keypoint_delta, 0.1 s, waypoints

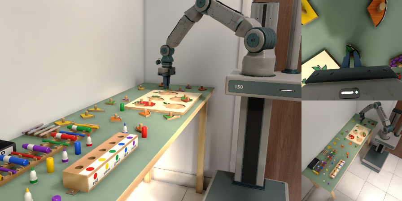R 99 344 1774, -1 100 0, 74 0 67, 11. Base. Camera 369, 0 24 97, 100 -1 0

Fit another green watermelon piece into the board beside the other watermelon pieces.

R501469488511500506495499491 B500500500
